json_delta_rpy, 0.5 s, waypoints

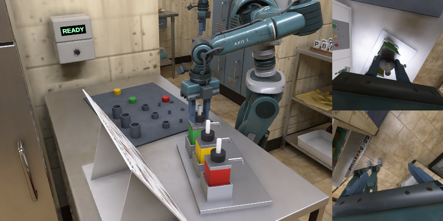R 332 -380 1088, 0 0 -100, 0 -100 0, 110. L 195 603 1030, 1 0 -100, -76 -65 -1, 38. Base. Camera 74 1440 1475, 24 -86 -45, -97 -25 -2

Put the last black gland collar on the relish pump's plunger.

{"right": {"position": {"x": 0.0, "y": 0.5, "z": 0.3}}, "left": {"position": {"x": -0.4, "y": 1.0, "z": -2.0}, "rotation": {"roll": 0.5, "pitch": -0.1, "yaw": -37.7}, "grip": 0.29}, "base": {"forward": 0.1, "left": -0.1, "turn_left": 0.0}}
